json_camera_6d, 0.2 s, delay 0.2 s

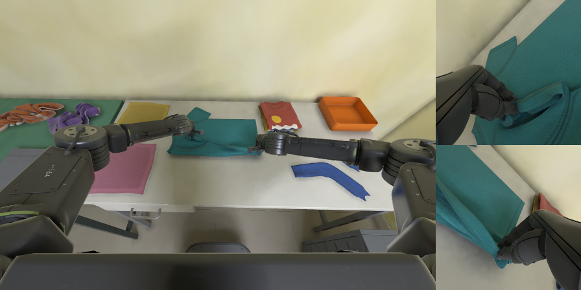R 178 21 719, 0 58 81, 2 -81 58, 0, tips 14 33 106, 19 45 106, 5 43 106, -11 38 103, -23 40 92. L -125 -48 803, 0 58 82, -2 81 -58, 0, tips 13 -34 106, 18 -45 106, 2 -41 107, -11 -38 103, -23 -40 92. Base. Head 0 54. Camera 1432, 0 -58 -81
{"right": {"position": [0.178, 0.021, 0.719], "rotation": [-1.000, -0.019, 0.014, 0.024, -0.811, 0.585], "gripper": 0.000, "thumb": [0.014, 0.033, 0.106], "index": [0.019, 0.045, 0.106], "middle": [0.005, 0.043, 0.106], "ring": [-0.011, 0.038, 0.103], "little": [-0.023, 0.040, 0.092]}, "left": {"position": [-0.125, -0.048, 0.803], "rotation": [1.000, 0.017, -0.014, -0.022, 0.815, -0.579], "gripper": 0.000, "thumb": [0.013, -0.034, 0.106], "index": [0.018, -0.045, 0.106], "middle": [0.002, -0.041, 0.107], "ring": [-0.011, -0.038, 0.103], "little": [-0.023, -0.040, 0.092]}, "base": [0.000, 0.000, 0.000], "head": [-0.002, 0.948]}

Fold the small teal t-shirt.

{"right": {"position": [0.178, 0.042, 0.729], "rotation": [-1.000, -0.019, 0.012, 0.023, -0.811, 0.585], "gripper": 0.000, "thumb": [0.019, 0.076, 0.078], "index": [0.014, 0.019, 0.092], "middle": [0.004, 0.031, 0.099], "ring": [-0.010, 0.039, 0.103], "little": [-0.023, 0.041, 0.092]}, "left": {"position": [-0.126, -0.048, 0.804], "rotation": [1.000, 0.017, -0.014, -0.022, 0.815, -0.579], "gripper": 0.000, "thumb": [0.019, -0.077, 0.078], "index": [0.015, -0.019, 0.093], "middle": [0.005, -0.027, 0.098], "ring": [-0.011, -0.038, 0.103], "little": [-0.023, -0.040, 0.092]}, "base": [0.000, 0.000, 0.000], "head": [-0.001, 0.948]}
